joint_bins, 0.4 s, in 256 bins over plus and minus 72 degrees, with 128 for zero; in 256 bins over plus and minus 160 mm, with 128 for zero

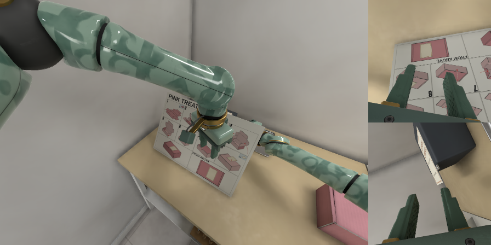R joints 56 46 -68 78 25 3 -46, 676 -227 892, 83 51 -23, -27 -1 -96, 32. L joints 127 1 -114 97 136 -73 49, 422 -58 1015, 5 -8 -100, 82 57 0, 40. Torso joints 304. Base. Head 3 41. Camera 164 4 1347, 75 4 -66, 5 -100 0

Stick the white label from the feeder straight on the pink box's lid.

122 111 136 104 119 152 118 74 128 128 128 128 128 128 128 93 128 128 128 128 128 128
